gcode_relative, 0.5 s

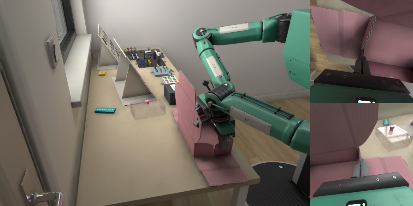R 609 -111 51, 88 0 -47, 0 -100 0, 2. L 547 117 50, -18 0 -98, -1 -100 0, 2. Base. Camera 930 759 625, -17 -86 -48, -98 21 -3

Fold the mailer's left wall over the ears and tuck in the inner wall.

T1 G91 G1 X0.0 Y-0.1 Z-0.3 A-0.1 B-0.5 C-0.3 S0.0
T2 G91 G1 X0.4 Y2.0 Z47.9 A-0.9 B0.6 C-0.3 S22.1
